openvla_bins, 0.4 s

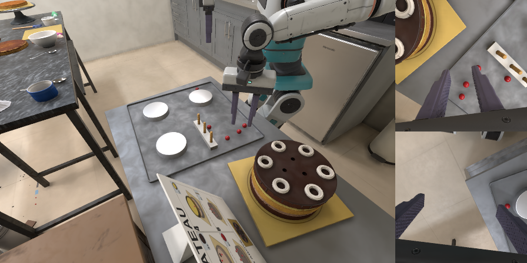R 58 -485 933, 5 70 71, -8 71 -70, 128. L 140 -34 589, 5 70 71, -97 -15 21, 38. Base. Camera 545, -5 -70 -71

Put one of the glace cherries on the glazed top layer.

128 128 128 128 128 128 255 108 137 183 128 128 128 76 128 128 128
